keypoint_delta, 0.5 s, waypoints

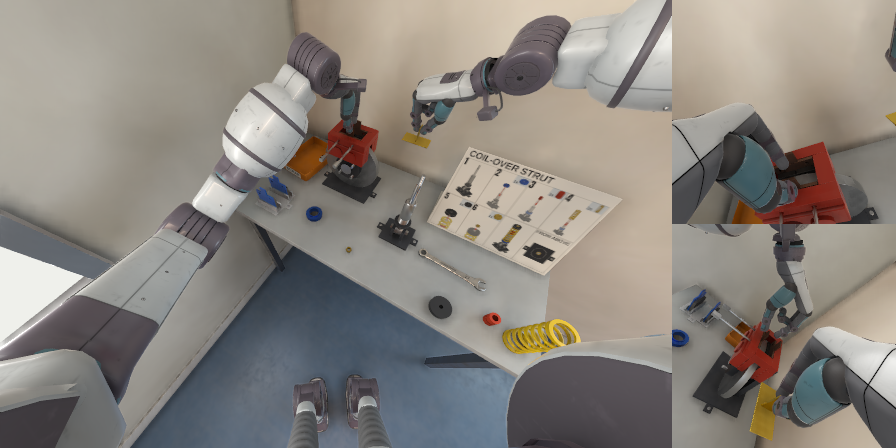R 231 368 548, 4 96 27, -78 -14 61, 0, tips 22 47 154, 25 66 155, 9 55 83. L 47 411 632, 15 99 7, -32 12 -94, 8, tips 22 -38 154, 23 -79 155, 8 -54 93. Base. Camera 717, 0 84 54, 100 0 0

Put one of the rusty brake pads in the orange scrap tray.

R500500500t502506499i501494498m500500500 L497526504502499508497501493t499490500i501510500m500500500 B500500500
